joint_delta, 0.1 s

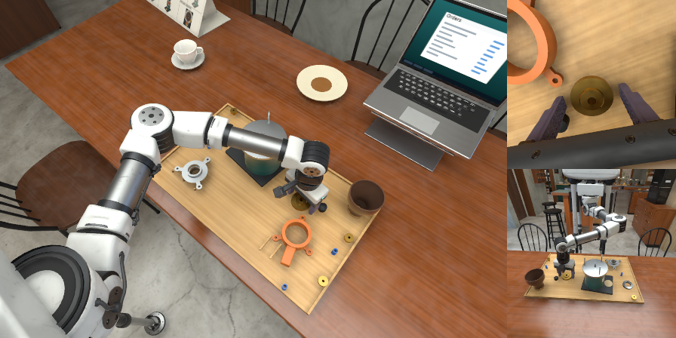R joints -36 89 98 101 92 83 125, 734 -122 756, -1 0 -100, 17 99 0, 76. Torso joints 557. Base. Camera 385 -250 1537, 38 34 -86, 64 -77 -2

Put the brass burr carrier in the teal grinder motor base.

R499500500500500500501470 B500500500
